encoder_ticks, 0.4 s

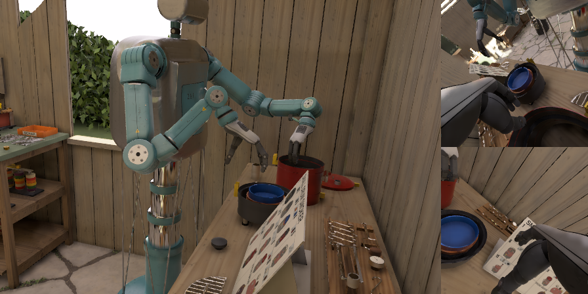R joints 15 26 -19 137 14 -104 33, 391 -205 1055, 0 0 -100, 100 0 0, 96, tips 15 -12 123, 21 106 124, 4 106 125. L joints 50 20 -37 67 76 -89 -73, 498 135 992, 0 0 -100, 16 99 0, 23, tips 15 -28 124, 21 -66 126, 4 -66 125. Torso joints 439. Base. Camera 663 -1216 1401, -32 91 -27, 94 35 6
2216,2342,1828,3608,2207,867,2418,96,15,-12,123,21,106,124,4,106,125,2622,2278,1624,2809,2909,1031,1214,23,15,-28,124,21,-66,126,4,-66,125,439,0,0,2048

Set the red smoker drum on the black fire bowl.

2216,2342,1828,3608,2207,867,2418,96,15,-12,123,21,106,124,4,106,125,2612,2269,1620,2776,2902,1052,1184,23,15,-28,124,21,-66,126,4,-66,125,439,0,0,2048
